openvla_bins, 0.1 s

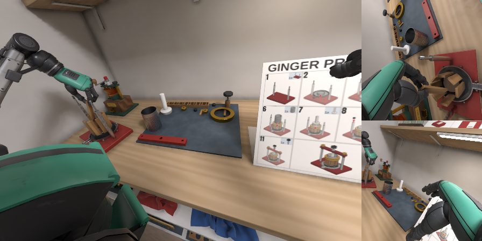R 205 -8 116, -35 44 83, -22 -90 38, 96, tips 15 -12 123, 21 106 124, 4 106 125, -13 107 122, -28 104 102. L -399 -82 519, -19 59 79, -98 -7 -19, 3, tips 15 -37 124, 24 -55 126, 6 -55 125, -10 -42 56, -22 -42 50. Base. Head 46 26. Camera 367, -17 -80 -57

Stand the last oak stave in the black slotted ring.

128 128 128 128 128 128 255 128 128 128 128 128 128 128 128 128 128 128 128 128 128 128 122 139 134 128 123 128 0 128 128 128 128 128 128 128 128 128 128 128 128 128 128 128 128 128 128 128 128
